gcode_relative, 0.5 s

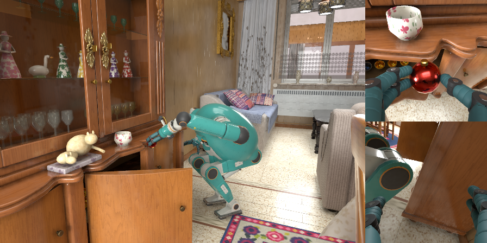R 167 -277 45, 69 66 -28, 71 -57 42, 126, tips 0 -75 146, 12 74 147, -12 74 147. L 631 352 317, 46 -67 -58, -83 -56 -1, 43, tips 0 31 145, 12 -29 147, -12 -30 147. Camera 918 1566 652, -34 -92 -18, -94 35 0

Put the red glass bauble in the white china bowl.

T2 G91 G1 X42.2 Y-24.1 Z76.0 A2.3 B2.2 C16.3 S29.0
